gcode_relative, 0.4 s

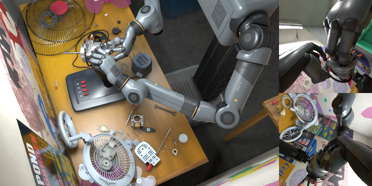R 577 9 408, 94 -20 -28, 21 98 -1, 29, tips 16 24 123, 26 70 125, 6 70 126, -14 43 57. L 644 40 433, 65 -66 -38, -7 44 -89, 5, tips 17 -32 108, 25 -63 110, 6 -44 75, -13 -41 66. Base. Camera 675 587 1384, -16 -35 -93, -94 33 4

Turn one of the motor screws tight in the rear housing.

T1 G91 G1 X-0.2 Y1.3 Z0.0 A0.0 B0.0 C0.0 S14.4
T2 G91 G1 X-0.6 Y4.2 Z-0.8 A0.0 B0.0 C0.0 S3.8
T2 M100 (index) -0.5 5.2 -1.9
M100 (base) 0.1 0.0 -0.1
